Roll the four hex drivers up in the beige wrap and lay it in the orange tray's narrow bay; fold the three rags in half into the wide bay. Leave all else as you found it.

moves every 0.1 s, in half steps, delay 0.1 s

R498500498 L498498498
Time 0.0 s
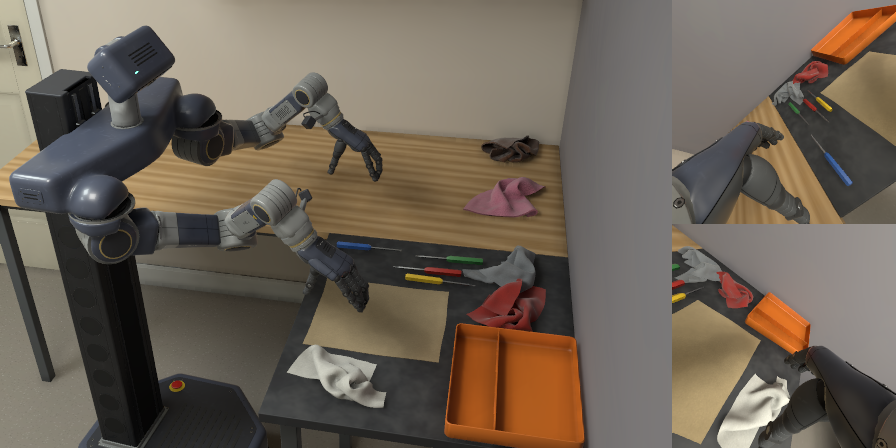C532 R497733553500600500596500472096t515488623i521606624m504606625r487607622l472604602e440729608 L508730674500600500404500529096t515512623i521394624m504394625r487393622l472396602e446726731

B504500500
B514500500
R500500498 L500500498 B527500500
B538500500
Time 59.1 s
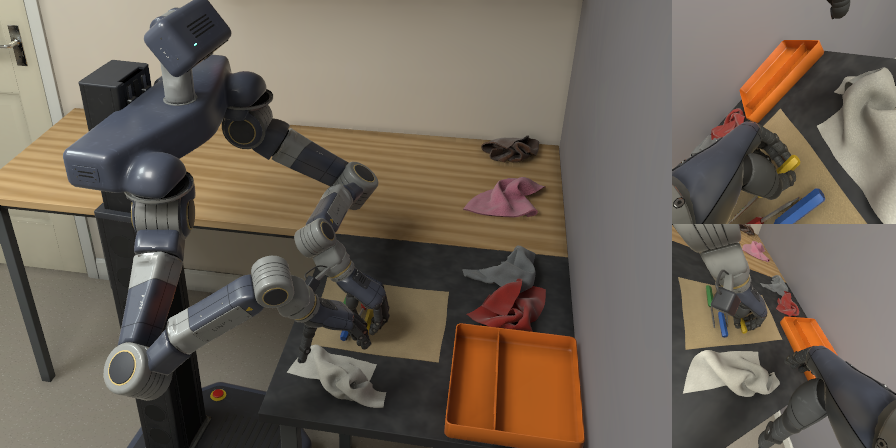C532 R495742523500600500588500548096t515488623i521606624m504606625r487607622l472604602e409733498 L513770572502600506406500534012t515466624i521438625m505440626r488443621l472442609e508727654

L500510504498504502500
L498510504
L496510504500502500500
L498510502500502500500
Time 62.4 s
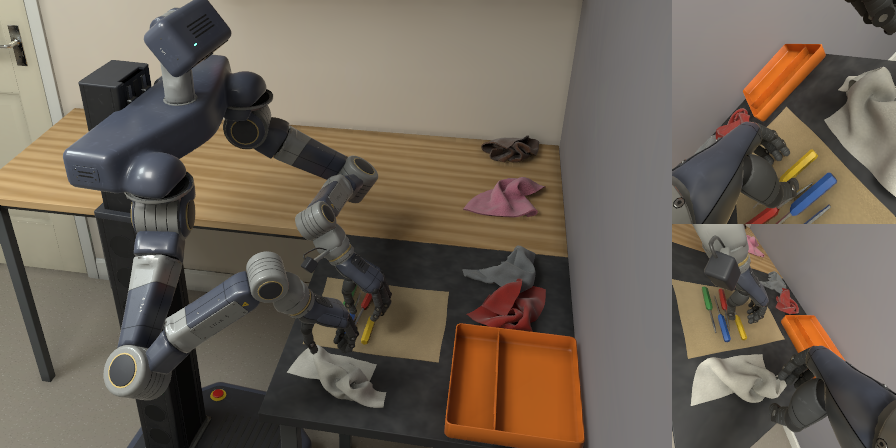C532 R492745530500600501592500540034t515522624i521570625m504572625r488572622l472574609e408736502 L512764579501600503408500538034t515478624i521429625m504428625r488428622l472426609e508727661

R486520557502514500500 L482490577496502502500e484502581
R485520561502514500500m500501500e498524526 L480492581494502502500e473502590
R487522563504516500500i500501500e498524530 L480494581494500502500e465500592
R489524563504516500500 L478494575496500502500e463494585
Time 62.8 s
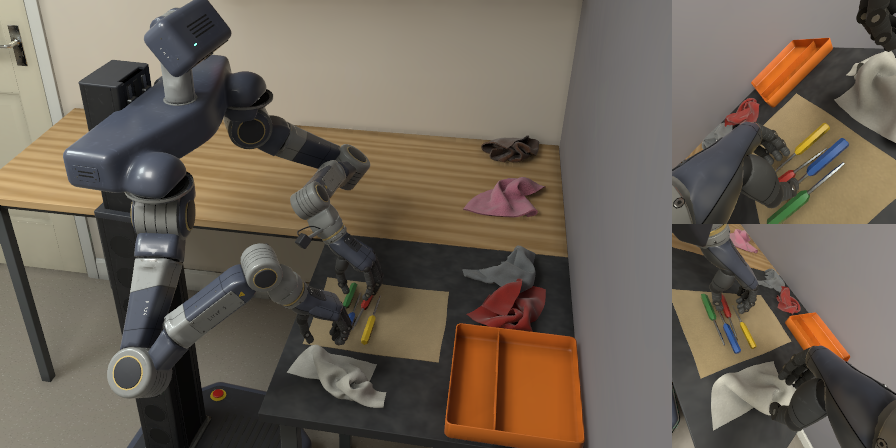C532 R490750543500600503595499530034t515522624i521572625m504572625r488572622l472574609e407742508 L508763596501600498408501539034t515478624i521429625m504428625r488428622l472426609e504728679

R489524561502514500500 L479494569496502502500
R490524555502512500500 L480496557496500502500
R492524550502512500500 L481498543496500502500
R495524546502512500500 L482502531
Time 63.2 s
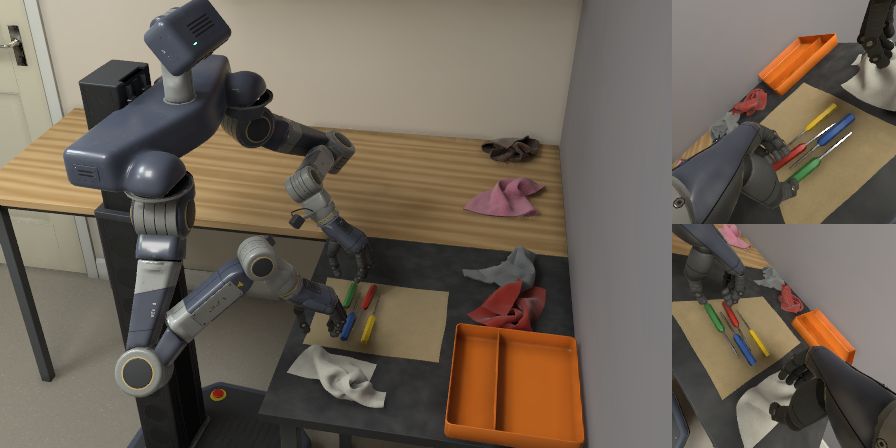C532 R488755556500600505598499519035t515522624i521572625m504572625r488572622l472574609e406748516 L503762609500600494408502539034t515478624i521429625m504428625r488428622l472426609e495727697

R495522542502510498500 L484504523
R495524540502508498500 L487508519498502500500
R497524538502508500500 L485512517
R497526538502508500500 L485514517498502500500
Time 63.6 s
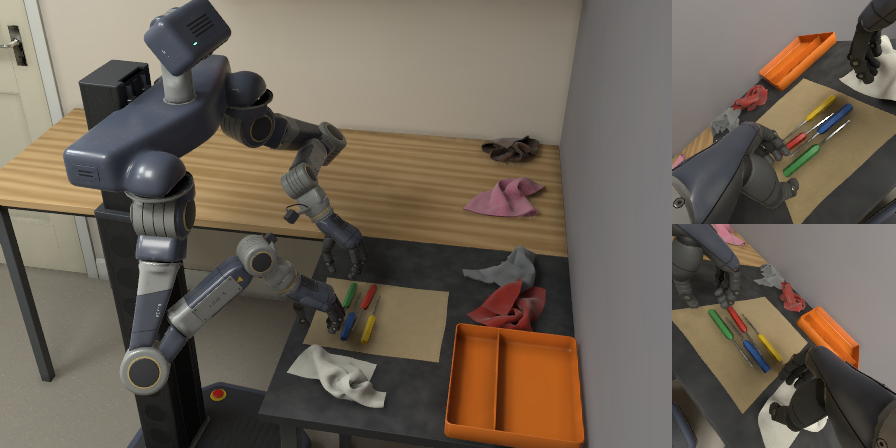C532 R487761565501600506599498512035t515522624i521572625m504572625r488572622l472574609e405751522 L500763614500600493408503540034t515478624i521429625m504428625r488428622l472426609e489725705

R497526536502508498500 L487518515498502502500
R497526534502508498500 L487522513498502502500
R497528534502506500500 L487524511
R500528532502506500500 L489526507500502500500
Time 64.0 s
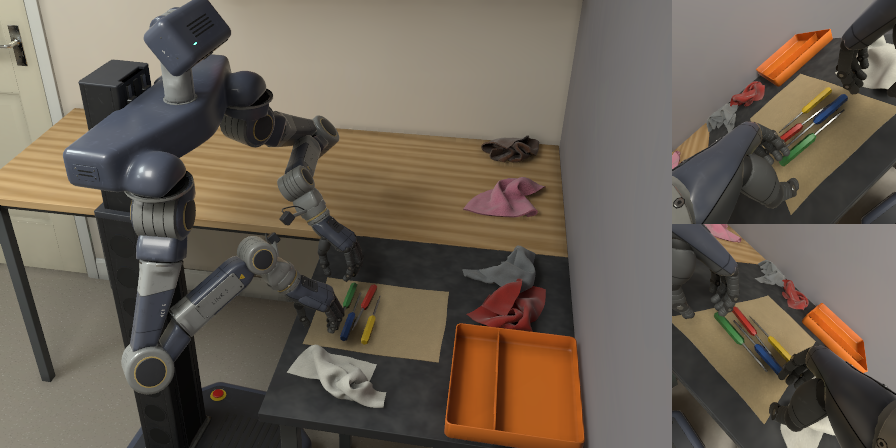C532 R487767573502600507600498505035t515522624i521572625m504572625r488572622l472574609e405752523 L497767617499600491409502541034t515478624i521429625m504428625r488428622l472426609e484723711

R500526528502506500500 L490524505498502500500
R501516518 L494514504
hold
R498500500 L498500500
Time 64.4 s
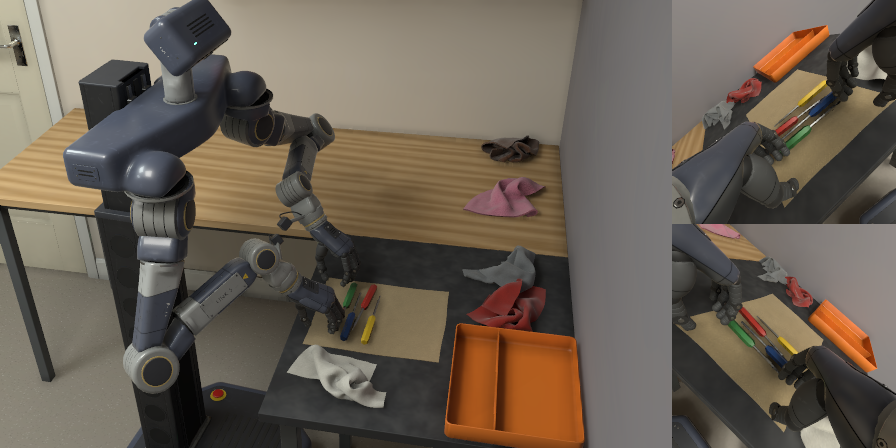C532 R487771578502600509600498502035t515522624i521572625m504572625r488572622l472574609e407753524 L496772618499600490409503542034t515478624i521429625m504428625r488428622l472426609e482722713

hold
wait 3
R498500498
hold
hold
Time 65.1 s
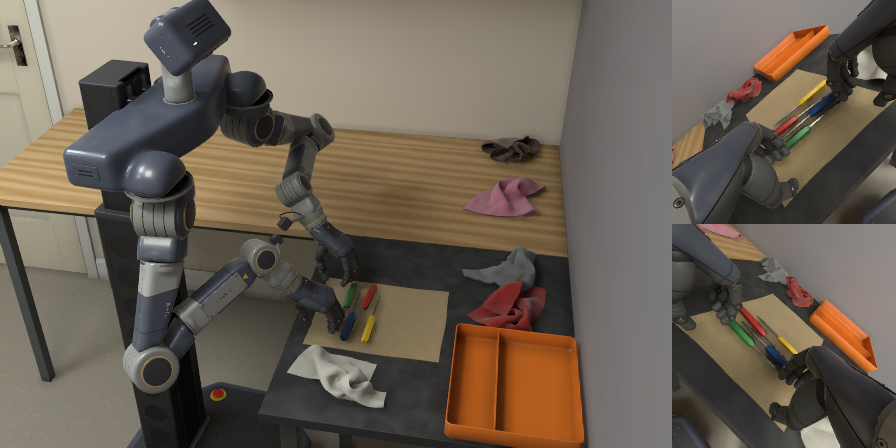C532 R487771578502600508600498502035t515522624i521572625m504572625r488572622l472574609e407753524 L496772618499600490409503542034t515478624i521429625m504428625r488428622l472426609e482722713

hold
R500504500500502498500 L500502498
R500508500 L500506498
R500508500 L500508498
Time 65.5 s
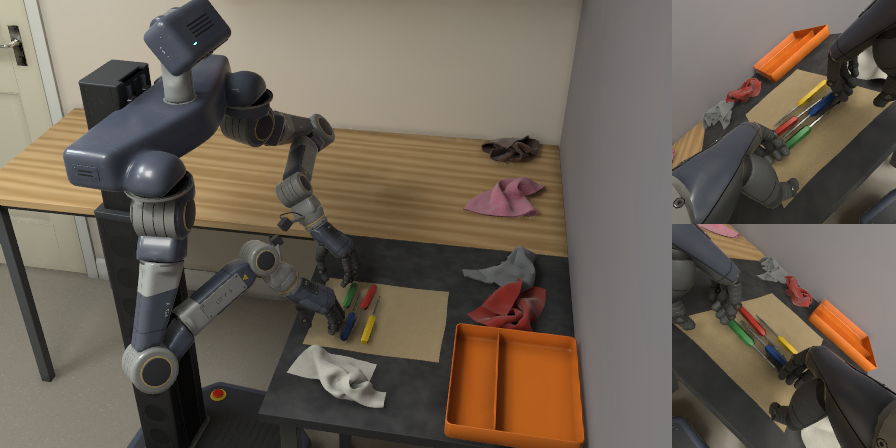C532 R488772577503600508600497501035t515522624i521572625m504572625r488572622l472574609e407753524 L496772618499600490409503542034t515478624i521429625m504428625r488428622l472426609e482722713

R500508500 L500508498502500500500
R502510500 L500508496
R502508500 L500508496
R500504500
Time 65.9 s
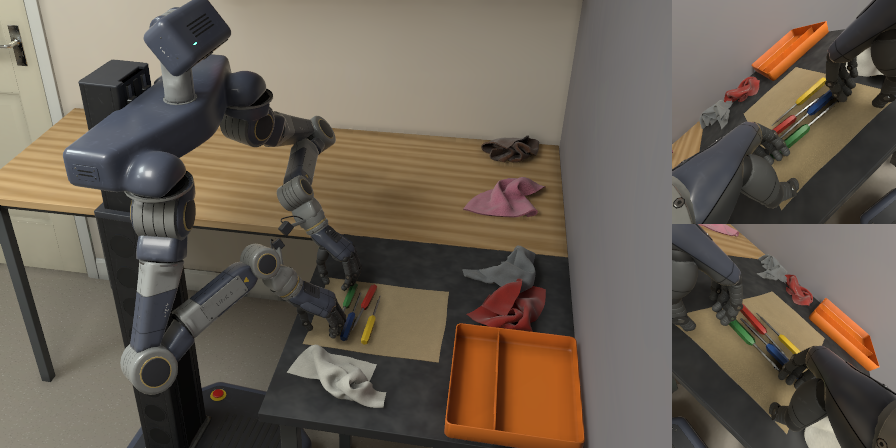C532 R488774578503600509600497501035t515522624i521572625m504572625r488572622l472574609e406752523 L497774617499600491409502542034t515478624i521429625m504428625r488428622l472426609e482723712

L498502500
hold
Lm499500500
hold
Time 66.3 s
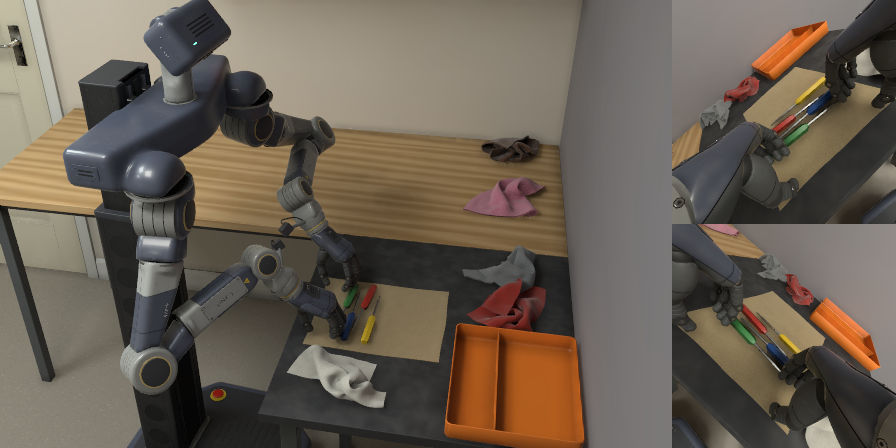C532 R488775578503600509600497501035t515522624i521572625m504572625r488572622l472574609e406752523 L497774617499600491409503542034t515478624i521429625m504428625r488428622l472426609e482723712

R498500500
L498502500
R498502500 L498504502
R498504500 L498506502
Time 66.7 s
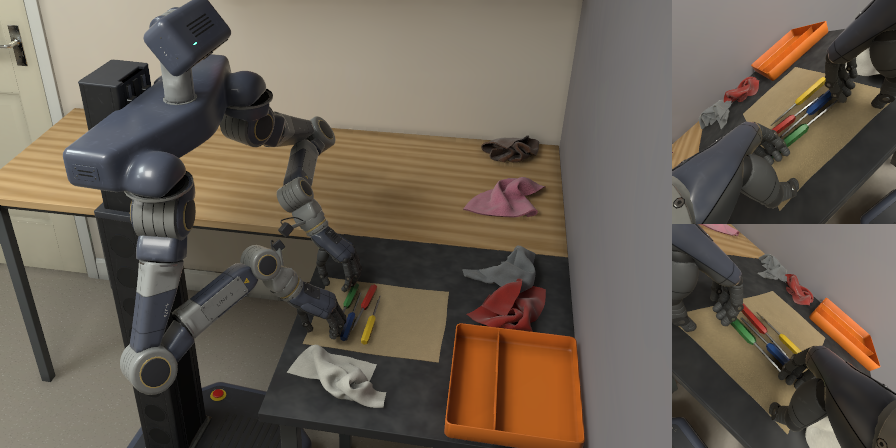C532 R488775578503600509600497501035t515522624i521572625m504572625r488572622l472574609e406752522 L497775617499600491409503542034t515478624i521429625m504429625r488428622l472426609e482724712

R498504500 L498506502500500500500
L498508500m500498501
R498502500 L498510500
Re496502504
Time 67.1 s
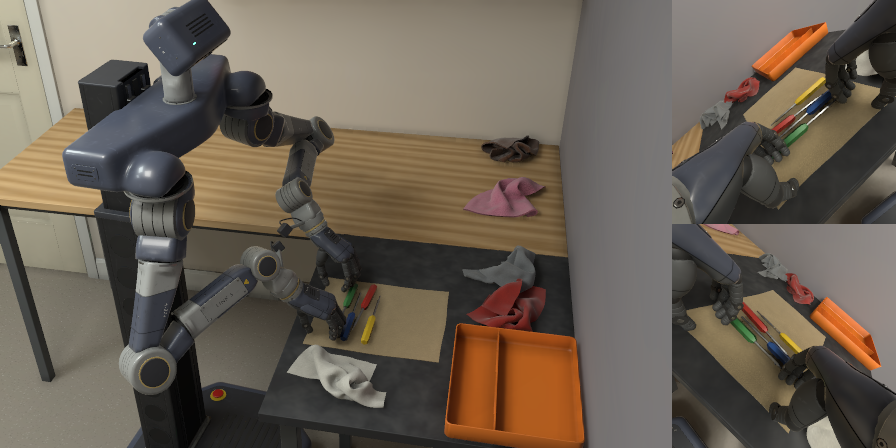C532 R488776577503600509600497501035t515522624i521572625m504572625r488572622l472574609e406752522 L497775617500600491410504543033t515478624i521429625m504430625r488428622l472426609e481724712

L500508502
R500500502
hold
Lm501499500
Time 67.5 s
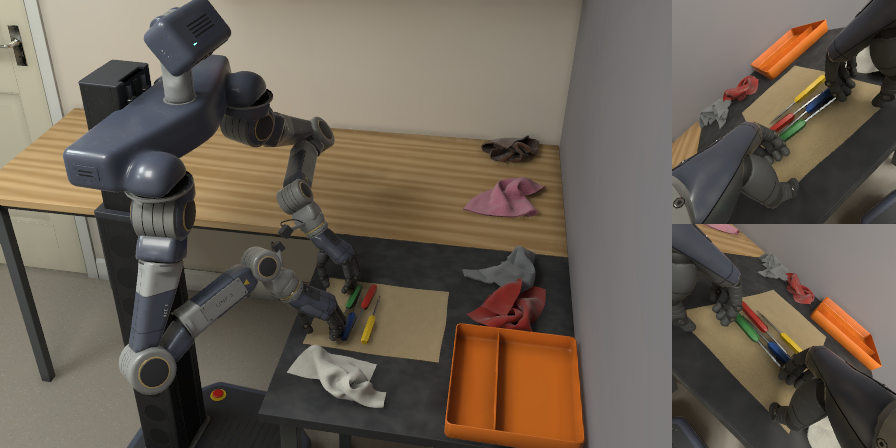C532 R488776578503600509600497501035t515522624i521572625m504572625r488572622l472574609e406752523 L497776617499600491409503542034t515478624i521429625m504428625r488428622l472426609e481724712

Rt500499500
hold
R498502500 L498502500
hold
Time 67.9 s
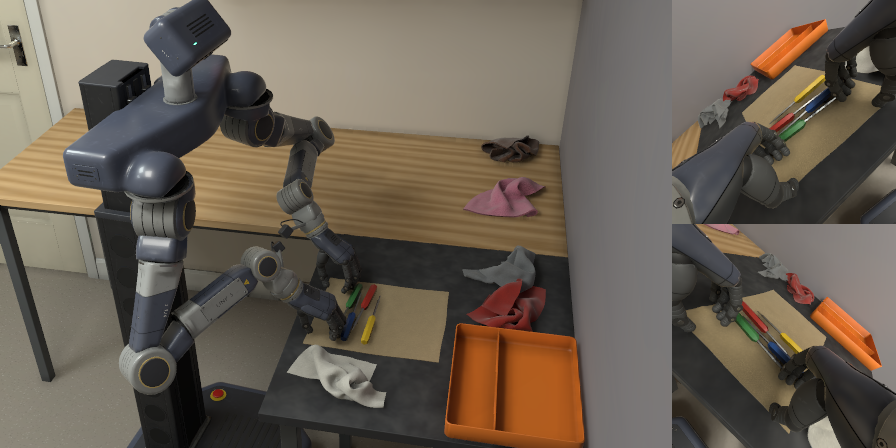C532 R488776578503600509600497501035t515522624i521572625m504572625r488572622l472574609e406752523 L497776618499600491409503542034t515478624i521429625m505428625r488428622l472426609e481724712

R498504500 L498502500m499500501
hold
Lt500501501
Rt500499501 L498504500
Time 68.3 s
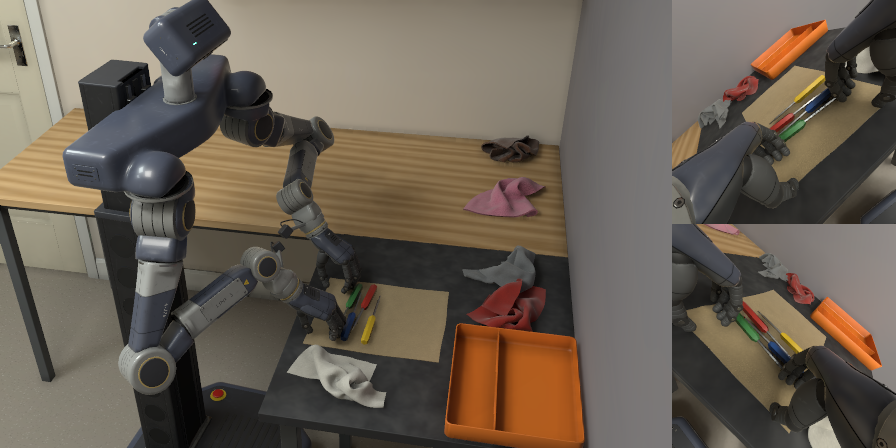C532 R488776578503600509600497501035t515522624i521572625m504572625r488572622l472574609e406752522 L497776617499600491410503542034t515478624i521429625m504428625r488428622l472426609e481724712

hold
hold
hold
Rt500498500
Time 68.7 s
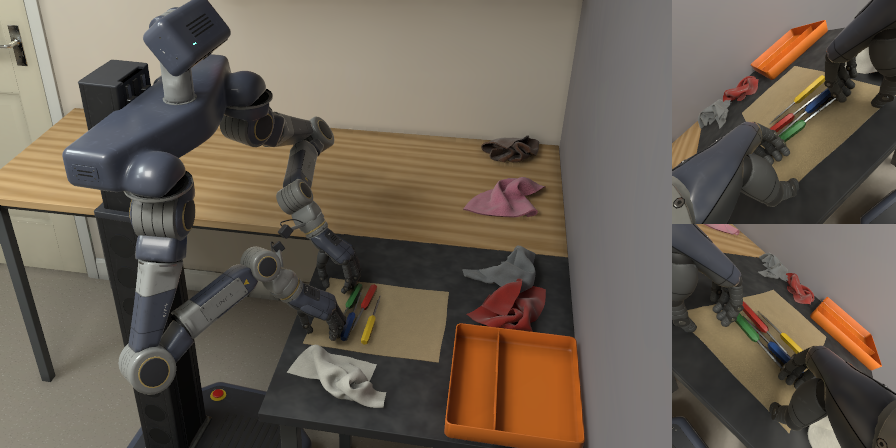C532 R488776578502600509600497501034t515523625i521572625m504572625r488572622l472574609e406752523 L497776617499600491410503542034t515478625i521429625m504428626r488428622l472426609e481724712

Rt500505500i500495500m500496500r500495500l500495500 Lt500494500i500504501m500505500r500505500l500506500
R500504498 L500504500
Ri500495500m500496500r500495500l500495500 Lt500494500i500505500m500506500r500505500l500505500
Rt500505500i500495500m500496500r500495500l500495500 Lt500494500i500507500m500505500r500505500l500505500
R500504500t500505500i500495500m500496500r500495500l500495500 Lt500494500i500507500m500505500r500505500l500505500
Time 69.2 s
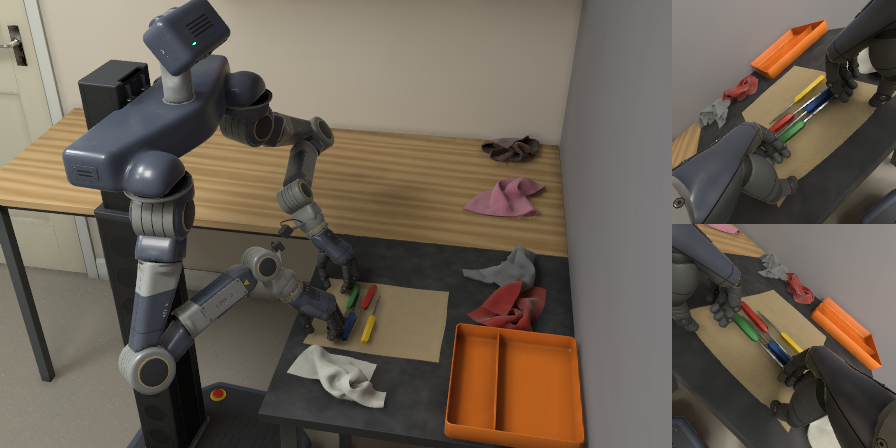C532 R488776578502600509600497501026t515526625i521567625m504568625r488567622l472569609e406752523 L497776617499600491410503543026t515474625i521433626m504433625r488433622l472432609e482724712

Rt500505500i500495500m500496500r500495500l500494500 Lt500493500i500506500m500505500r500505500l501505500
Rt500505500i500495500m500496500r500495500l500494500 Lt500493499i500507499m500505500r500505500l501505500
Rt500505500i500495500m500496500r500495500l500494500 Lt500492499i500507500m500505500r500505500l500505500
Rt500505500i500495500m500496500r500494500l500494500 Lt500493499i500506500m500505500r500505500l500505500
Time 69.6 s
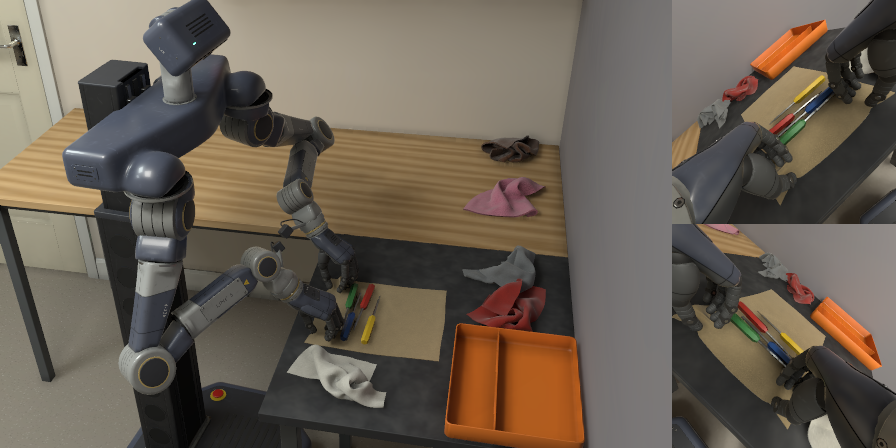C532 R488776578502600509600497501016t515531625i521561625m504563625r488561622l472562610e406752523 L497776617499600491410503543013t515468625i521441626m504439625r488439622l473438609e482724712

Rt500505500i500495500m500496500r500494500l500494500 Lt500495500i500506500m500505500r500505500l500505500
Rt500505500i500494500m500496500r500494500l500494500 L498504502t500496500i500507499m500505500r500505500l500505500
Rt499505500i500494500m500496500r500494500l501494500 Lt500496500i500506498m500504500r500505500l500505500
Rt499506499i500494499m500495500r500494500l501495500 Lt500494500m500504501r500505500l500505500
